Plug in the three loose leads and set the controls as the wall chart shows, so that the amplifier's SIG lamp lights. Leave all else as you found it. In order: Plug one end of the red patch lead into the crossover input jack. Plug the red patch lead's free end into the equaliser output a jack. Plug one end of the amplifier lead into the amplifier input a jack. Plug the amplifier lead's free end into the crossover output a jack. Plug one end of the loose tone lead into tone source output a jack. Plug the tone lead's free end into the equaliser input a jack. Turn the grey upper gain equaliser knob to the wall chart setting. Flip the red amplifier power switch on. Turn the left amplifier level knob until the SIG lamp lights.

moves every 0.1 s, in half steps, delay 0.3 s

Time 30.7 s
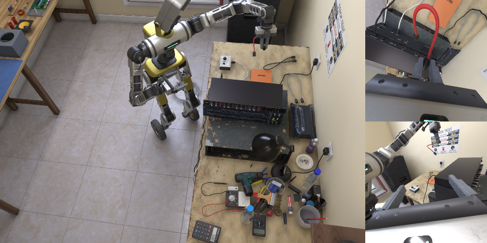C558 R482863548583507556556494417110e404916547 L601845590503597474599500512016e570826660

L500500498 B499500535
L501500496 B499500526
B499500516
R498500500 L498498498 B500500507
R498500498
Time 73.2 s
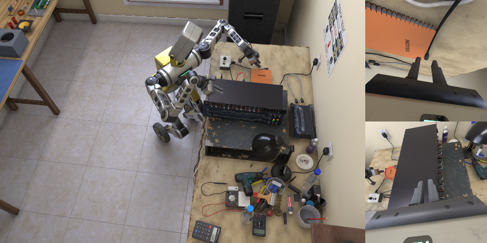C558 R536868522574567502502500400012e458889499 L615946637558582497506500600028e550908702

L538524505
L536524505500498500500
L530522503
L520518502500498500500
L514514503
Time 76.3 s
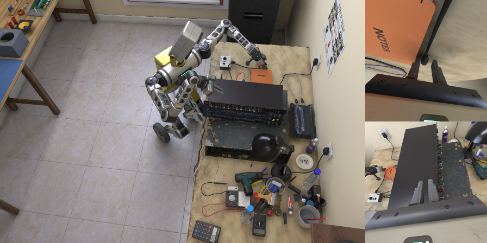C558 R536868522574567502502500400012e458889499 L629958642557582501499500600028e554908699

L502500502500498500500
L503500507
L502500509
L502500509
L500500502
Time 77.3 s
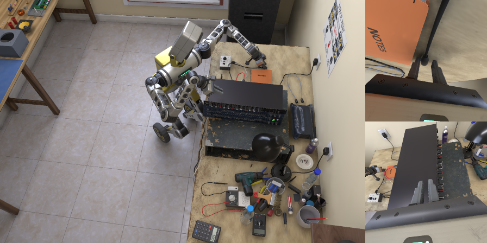C558 R536868522574567502502500400012e458889499 L629958643557582501498500600028e553907700

hold
hold
hold
L500500502
L501500504
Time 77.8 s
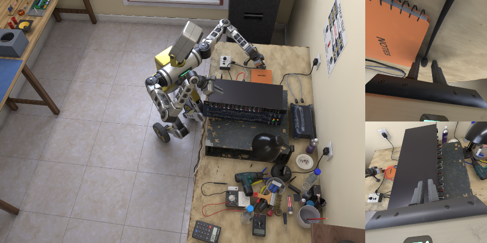C558 R536868522574567502502500400012e458889499 L626958643557582501498500600028e552907701

L501500506
L501500506
L498500502
L494500499
L492500497
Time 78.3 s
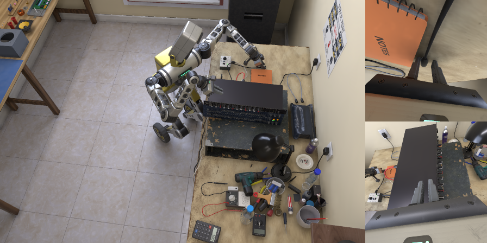C558 R536868522574567502502500400012e458889499 L626958644557582501498500600028e552908701

L492500497
L494500497
hold
hold
L500500500500500498471
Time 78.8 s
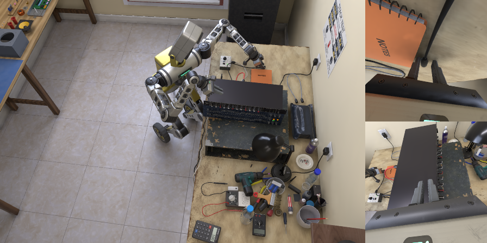C558 R536868522574567502502500400012e458889499 L624958643557582501498500600028e551907701

hold
hold
hold
hold
hold
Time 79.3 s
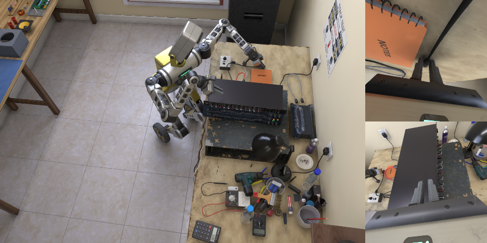C558 R536868522574567502502500400012e458889499 L624958643558581501498500600016e551907701

R494492509 L501488496500504500500
R488482520e491474502 L499472492500510500500
R481464539500504502500e488450508 L495448481500520500500
R472448552500506502500e487428516 L492426468500532500500
R472434564500510502500e489414526 L491414452500544500500
R476428565501512504500e487402540 L487412439500554498500
R488426563501514506500e490396555 L482414430500556498500
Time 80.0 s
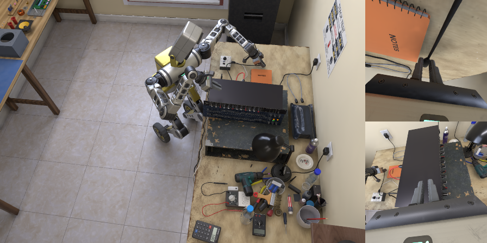C558 R532861529574568500500500400012e455880501 L623947639557582493513500599016e550908702

R502428553501518506500e500404567 L479418425500554500500
R526438537501520506500e521424573 L479422417500552500500
R549456521501522506500 L477424412498552500500
R569488500501522506500 L473426406498552500500
R581516482501520506500 L469428403498552498500
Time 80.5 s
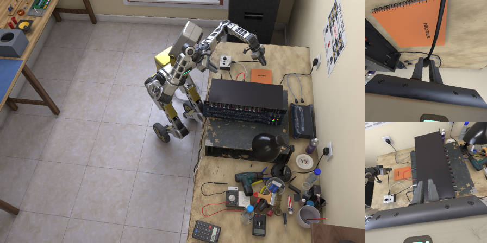C558 R531842544569571489484500401012e456854516 L618924619547581466559500581016e559907696

R581542466501516504500 L467434402500552498500
R578560461502514502500 L465440404500552500500
R573572458502512502500 L462444406498552500500
R567578457500510502500 L460448407498552500500
R563580457500508502500 L457452411498554500500e536464427
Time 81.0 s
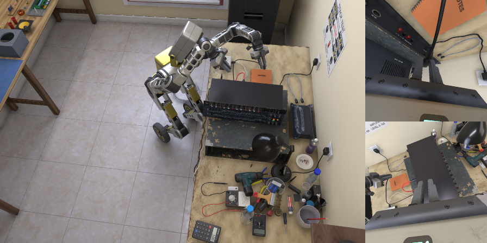C558 R551848539562575479467500406012e468853527 L609905593526581447590500543016e575899680

R559582458 L457458415498554500500e530462424
R551580467500502500500 L457466423498548500500e523470431
R539574475500502500500 L459476436500540500500
R523562484 L469484456500526500500
R510550492 L482492474498512500500
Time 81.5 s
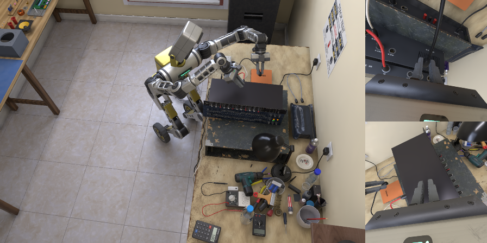C558 R568870528559577475461500408012e476865523 L598893570497580440600500495016e584890660

R503540496 L492496488
R500534500 L498498498500500500500
R500528500 L500500500
R500526500
R500530500
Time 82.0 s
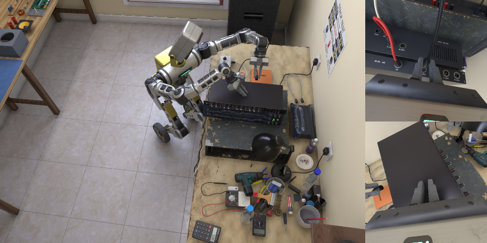C558 R571883526560576475461500408012e477871519 L593891563490580441598500482016e585888653

R500534500
hold
hold
hold
hold
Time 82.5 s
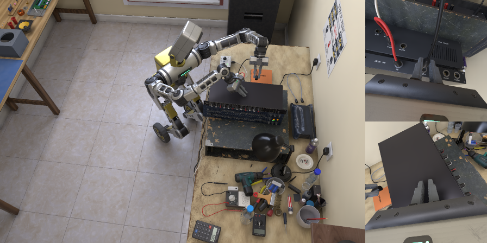C558 R571883526562574474461500408012e476872517 L593891563490580441598500482016e585888653

hold
hold
hold
L505500497
L505500495
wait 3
L501502492
L501502486
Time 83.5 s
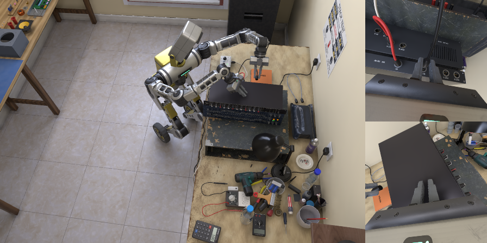C558 R571882526562574474461500408012e476872517 L593891563490580441598500483016e585888653

L498502475502500500500
L498502467
L496502465
L498500467
L499500471
L498502475498500502500
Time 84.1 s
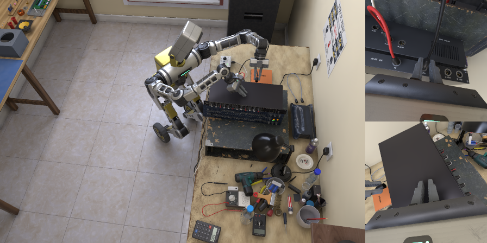C558 R571882526562574474461500408012e476872517 L592891557490580441598500482016e586887648

L500502480496500501500
L498502475494500501500
L499502473
hold
L499502473
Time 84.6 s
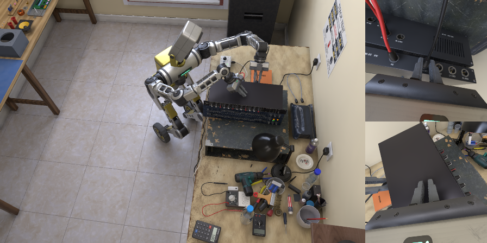C558 R571882526562574473461500408012e476872517 L591891553489580441598500482016e586886644

hold
hold
L500502480
L501502486
L501502492498498500500
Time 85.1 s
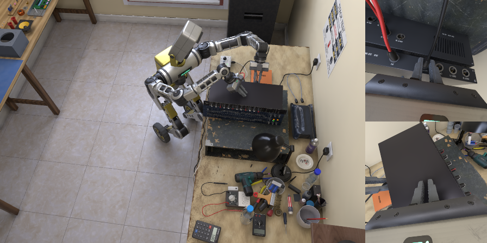C558 R571882526562574473460500408011e476872517 L591891552489580441598500482016e587886643

L502502498500498500500
L502502502
L503502505502500500500
L503502507
hold
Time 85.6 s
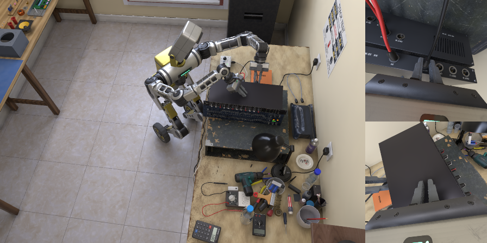C558 R571882526562574473461500408011e476872517 L591891552489580441598500482016e587887644

L503502507502498500500
hold
L503502505
hold
L503502507502498500513
L503502505
hold
R500528502
R497520504 L502502498
R491504502 L502498500
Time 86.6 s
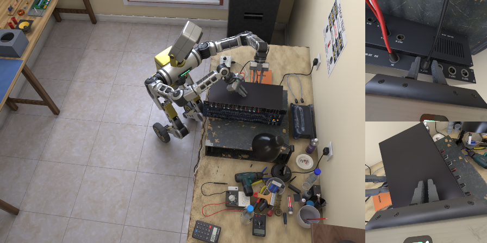C558 R571883526562574473461500408011e476872517 L592891553489580441598500482029e586887645

R485484505 L502496502
R474464507 L501492506
R462452509 L500488510
R443458512 L503476519e496486509
R428468517 L505464527
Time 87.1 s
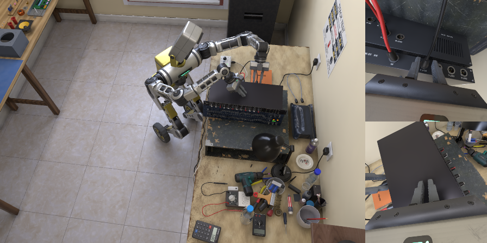C558 R569880526560576475461500408012e475870518 L592890553489580441598500483029e586886644

R413474521 L506456534
R407480522 L506456534
R411482522 L506466525
R421486520 L503478517
R445490512
